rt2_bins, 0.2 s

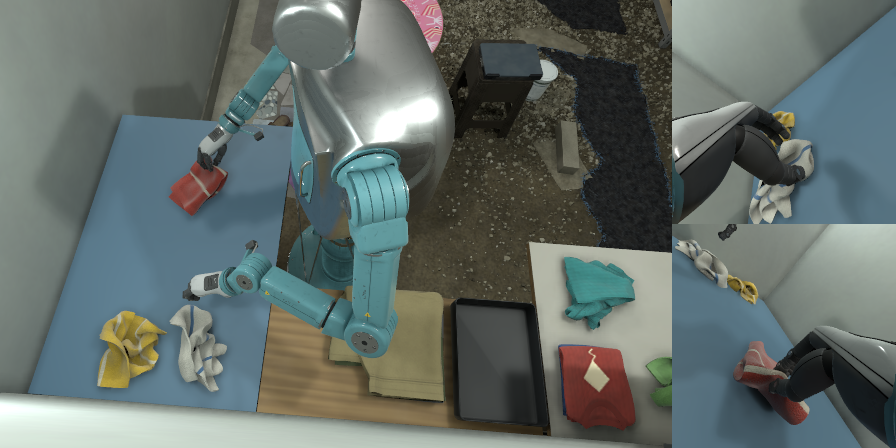R 379 -218 75, 34 17 -92, 82 43 38, 4, tips 14 30 125, 21 47 125, 7 50 127. L 416 197 143, 17 -2 -99, -98 14 -17, 48, tips 15 -15 125, 21 -78 126, 4 -78 126. Base. Camera 190 540 1213, -11 -39 -92, -97 24 2

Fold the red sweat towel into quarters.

0 119 124 121 130 125 128 255 128 128 128 128 128 128 128 128 128 128 128 128 128 128 128 129 128 128 128 128 128 128 128 128 128 128 128 128
